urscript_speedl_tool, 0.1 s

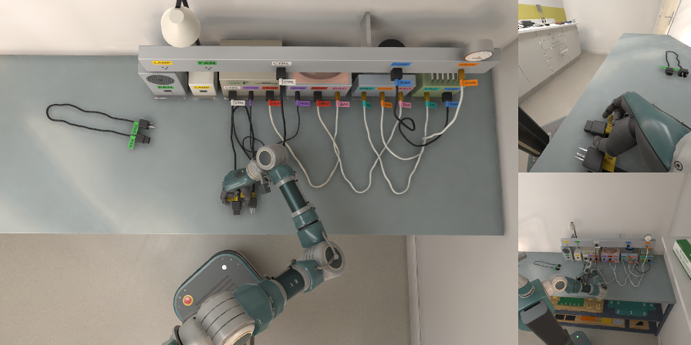R -69 1261 74, -4 81 -59, -100 -1 4, 24, tips 15 20 124, 15 74 125, 6 44 74, -10 40 66, -21 39 60. Base. Camera 2125, 0 99 13, 100 0 0

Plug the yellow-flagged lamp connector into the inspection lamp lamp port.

speedl(in_tool([0.000, 0.000, 0.000, 0.00, 0.00, 0.00]), a=5)
rq_move(192)
set_thumb([0.000, 0.000, 0.000])
set_index([0.000, 0.000, 0.000])
set_middle([0.000, 0.000, 0.000])
set_ring([0.000, 0.000, 0.000])
set_little([0.000, 0.000, 0.000])
set_base([0.000, 0.000, 0.00])
